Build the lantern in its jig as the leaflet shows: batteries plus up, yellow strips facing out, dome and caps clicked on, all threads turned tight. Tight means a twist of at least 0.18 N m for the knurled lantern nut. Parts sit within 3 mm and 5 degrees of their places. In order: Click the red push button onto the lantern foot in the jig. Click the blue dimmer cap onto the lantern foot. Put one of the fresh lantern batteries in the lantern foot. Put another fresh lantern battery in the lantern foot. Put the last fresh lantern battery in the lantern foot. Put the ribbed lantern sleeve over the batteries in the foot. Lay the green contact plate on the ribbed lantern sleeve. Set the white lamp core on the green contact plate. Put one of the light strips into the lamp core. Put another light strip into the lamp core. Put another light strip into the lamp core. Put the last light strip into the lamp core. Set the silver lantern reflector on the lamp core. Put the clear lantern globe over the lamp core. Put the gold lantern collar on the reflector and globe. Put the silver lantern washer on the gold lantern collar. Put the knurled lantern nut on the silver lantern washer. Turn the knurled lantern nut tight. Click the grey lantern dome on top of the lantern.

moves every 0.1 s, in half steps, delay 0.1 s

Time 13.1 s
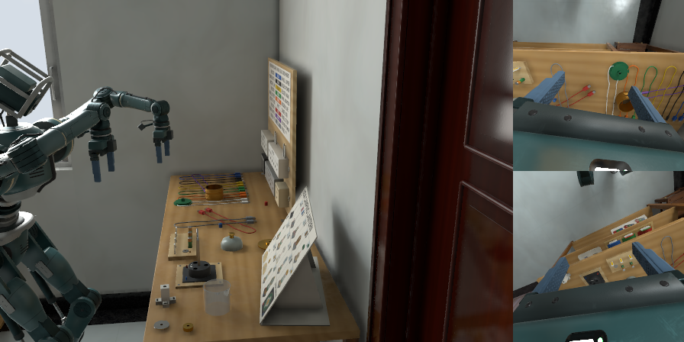C516 R377625660501600500509500600110e345589594 L404641775501600500510500600110e338581810

hold
R496494495500506500500e492490496
R493488488500514500500e481476491
R489488478500522500500e475478483
R485498469500532500500e474492475
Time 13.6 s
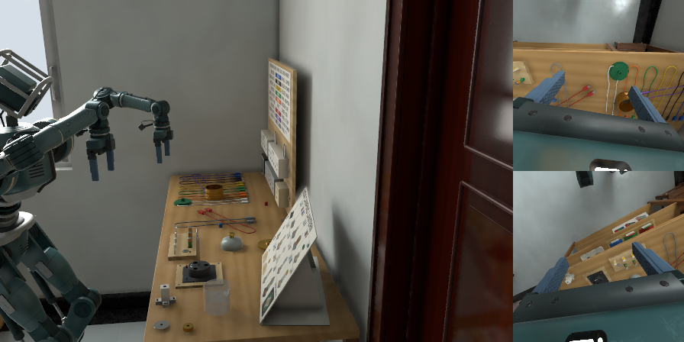C516 R376623658501600500519500598110e342586592 L404641775500600500510500600110e338581810

R483506463500538500500e472500469
R483506463500538500500
R481506464500538500500
R481506464500538500500
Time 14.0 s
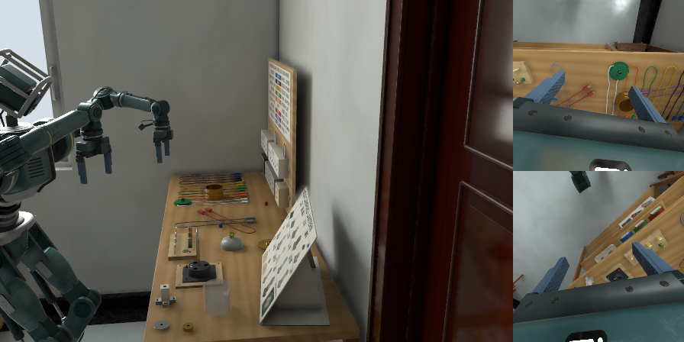C516 R372624649501600500549499587110e335586585 L404641775500600500510500600110e338581810

R483506463501538502500
R483506463500538503500
R483506463498538501500
R484506465500538500500
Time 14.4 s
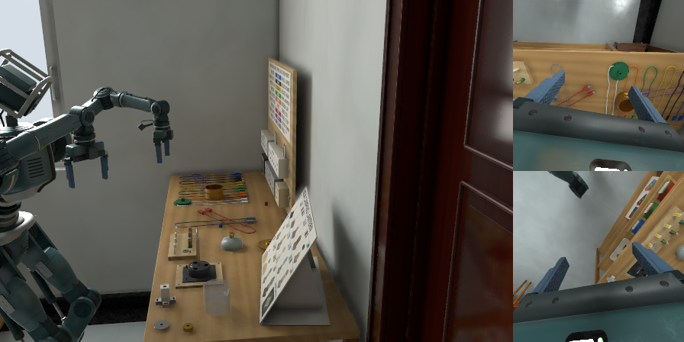C516 R368625641500600500570499572110e329588579 L404641775500600500510500600110e338581810

R483508463500538500500
R483508463500538500500e463504477
R481506464500538500500
R482504466500538500500
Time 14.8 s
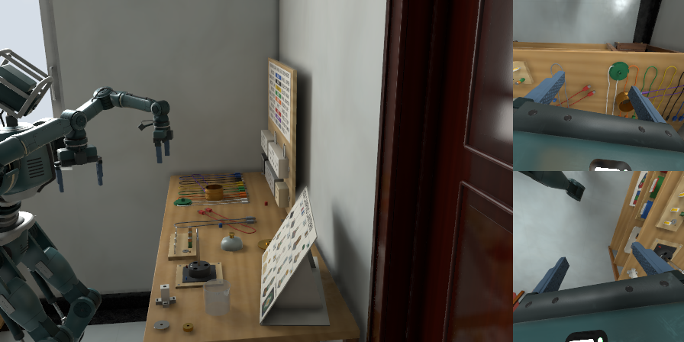C516 R364627632501600501589499545110e321590573 L404641775500600500510500600110e338581810

R483506463498538501500
R483508463498538501500
R483506463500538500500
R481506464500538500500
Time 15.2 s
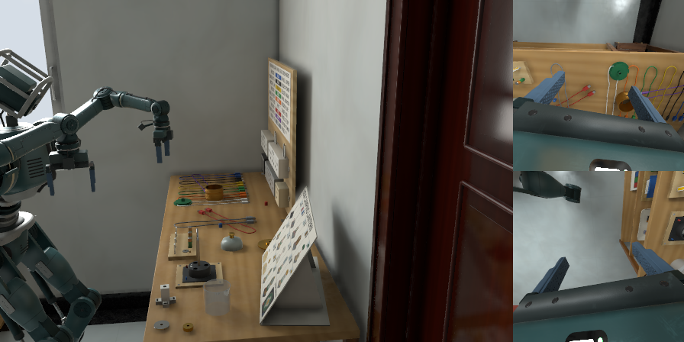C516 R361628625501600500598499521110e313593569 L404641775500600500510500600110e338581810

R481506464500538500500
R484506465500538500500
R484506465500538500500
R484508465498536501500
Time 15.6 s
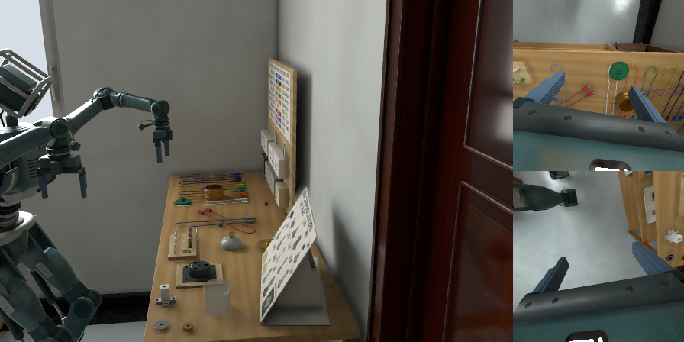C516 R357630616501600501599499488110e306598565 L404641775500600500510500600110e338581810

R485512469498530501500
R490518480500522500500
R494516489500512500500
R498508497
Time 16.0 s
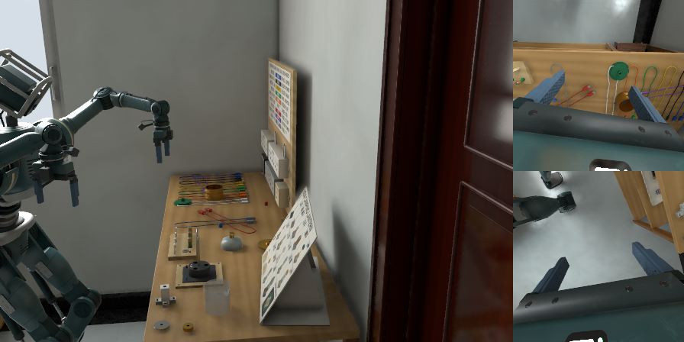C516 R355633612501600500597499475110e301601564 L404641775500600500510500600110e338581810

hold
R500500500500500500500
hold
B503499502
B512497506
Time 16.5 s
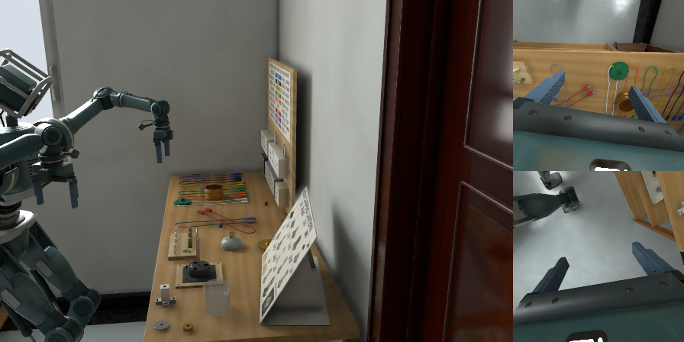C516 R355633612501600500597499474110e301601563 L404641775501600500510500600110e338581810

B525493511
B537490517
B546488522
B554486526
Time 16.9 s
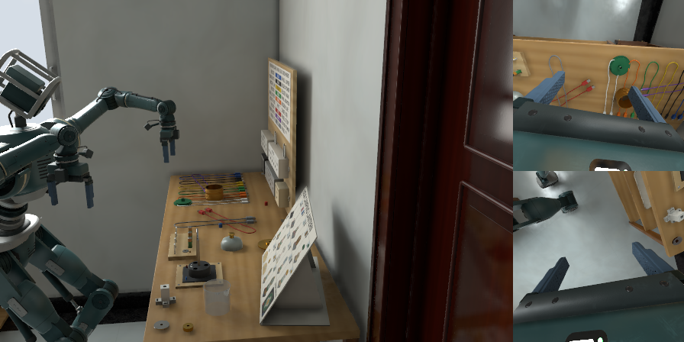C516 R377633611501600500598499480110e322601559 L417641776501600500504500600110e347581808

B559485528
B561485529
B561485529
B558485528
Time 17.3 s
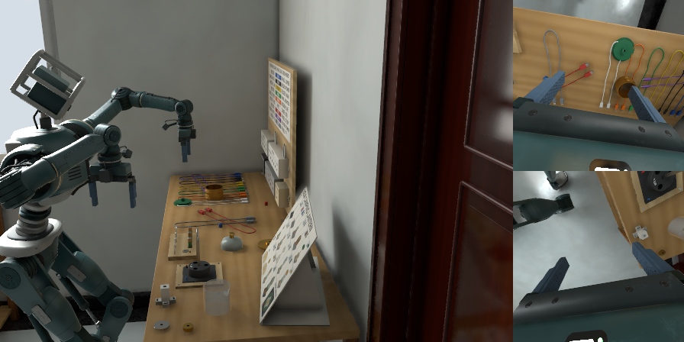C516 R407633611501600500599499488110e360601555 L433641778501600500496500600110e363581805

B552486525
B545488521
B535491517
B524494512
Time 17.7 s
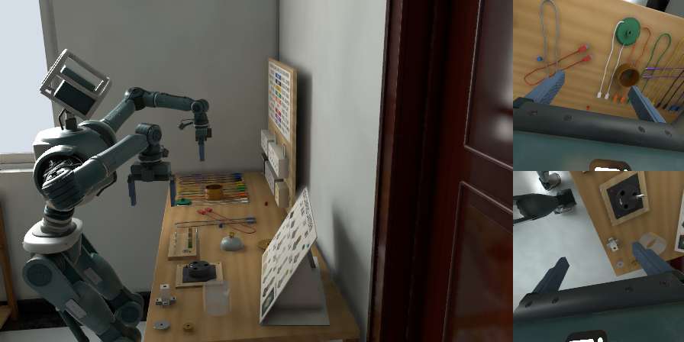C516 R432633612500600500600500495110e389601554 L448641782500600500489500599110e375581803

B512497506
hold
hold
hold
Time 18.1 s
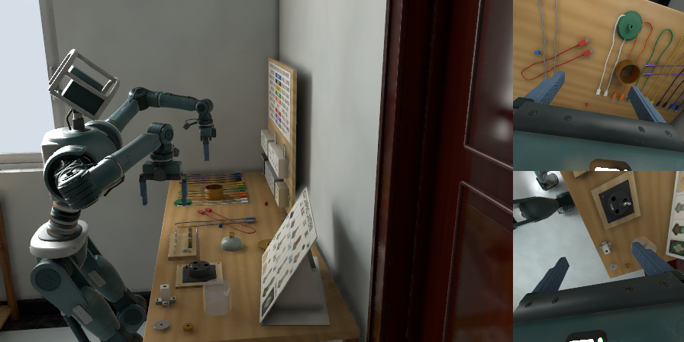C516 R435633613501600500600499496110e393601554 L449641782501600500488500599110e377581803

hold
hold
hold
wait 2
L500500507
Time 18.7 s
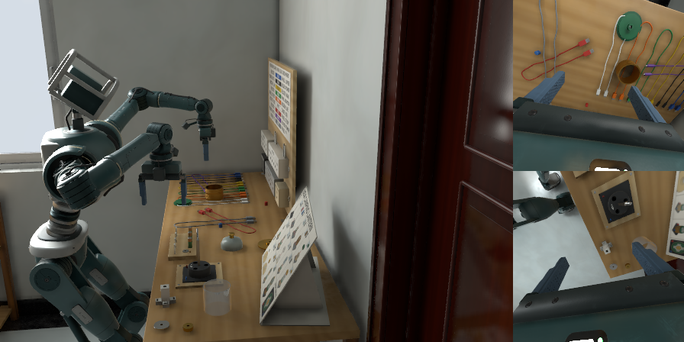C516 R435633613501600500600499496110e393601554 L449641782501600500488500599110e377581803

L497498517500498497500
L496498528501496494500
L494498539501496492500
L491500549502494489500
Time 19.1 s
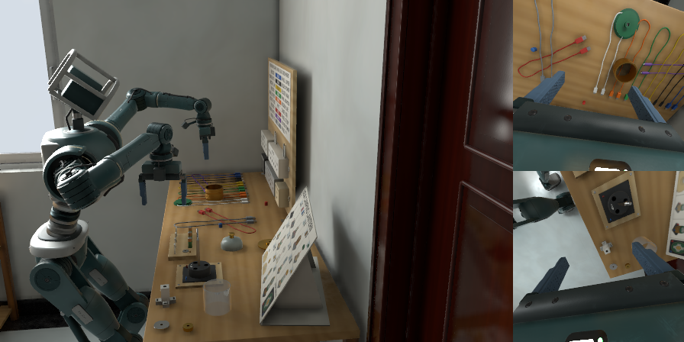C516 R435633613501600500600499496110e393601554 L448641790505600500486500599110e373583805

L487500557501494487500e457514519
L486504562501494487500e453518520
L484508566499494486500e449530522
L481514569500494483500e443540524
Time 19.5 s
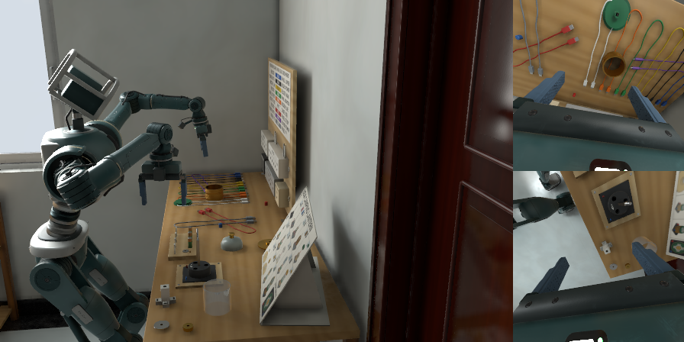C516 R435633613501600500600499496110e393601554 L445642803516599500481503598110e363587810

L478522568500494483500e445548523
L479530563498496484500e445556520
L481540556497498482500e449568518
L486548545497498482500e453580514
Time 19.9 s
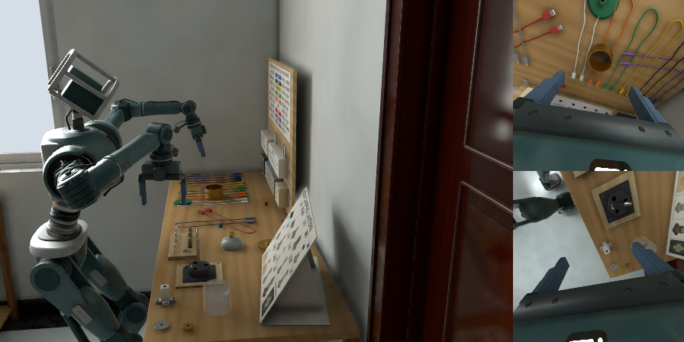C516 R435633613501600500600499496110e393601554 L441648816528596500479507598110e351600814

L492556533496500481500e463588507
Re500500500 L503564518496504481500e470594503
L518568497496508478500e482602496
L534568475495512476500e497606490
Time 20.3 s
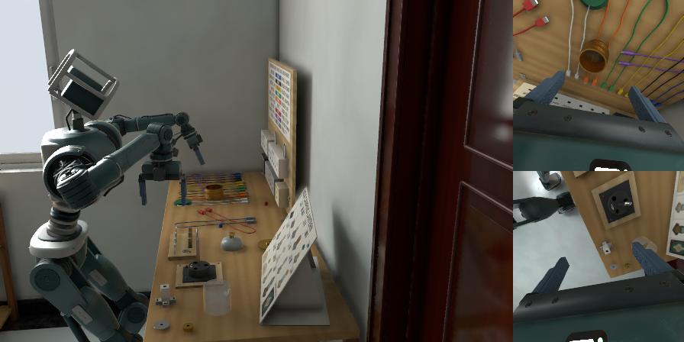C516 R435633613501600500600499496110e393601554 L442661820542590495483513598110e344621815

L547566456495516476500e511606482
L563558434497520475500e528606474
L579544412497524472500e544604465
L591530391497526470500e556596459
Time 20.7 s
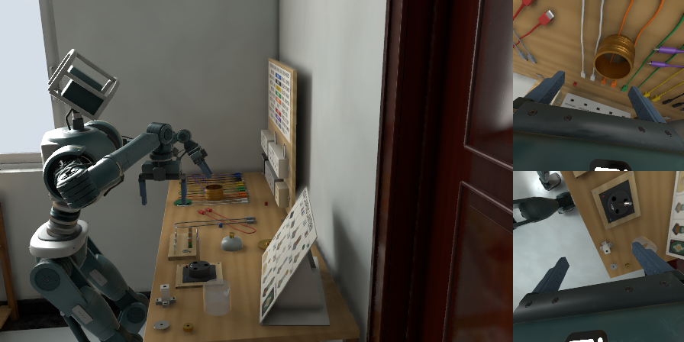C516 R435633613501600500600499496110e393601554 L455673806557581485501518598110e350644810

L598510370499528468500e569586452
L605490356501530467500e583572444
L604478364501526472500
L590482399502514486500e588520458
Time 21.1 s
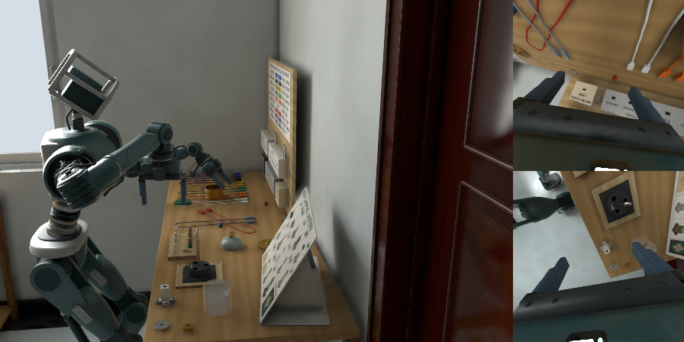C516 R436633613501600500600499496110e393600554 L478673777569566472525514596110e368659798

L574494445501502502500e579492476
L559504486501492512500e569472489
L550508510505486516500e558464495
L543506525506482518500e552458496
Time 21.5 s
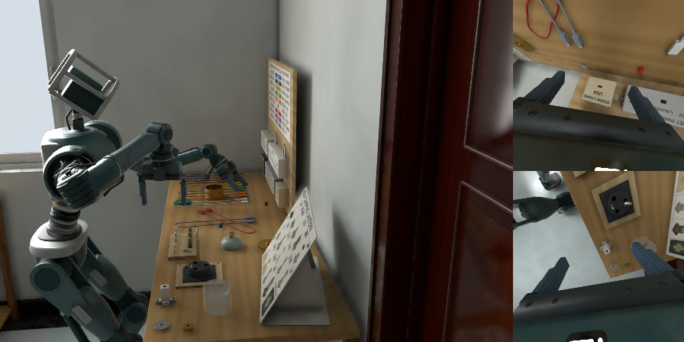C516 R435633613501600500600499496110e393601554 L492673770566571475522514597110e384655794

L540500530506482515500e548456497
L537494533507482512500e543456498
L530490535508482511500e538458497
L524484537510482510500e532460496
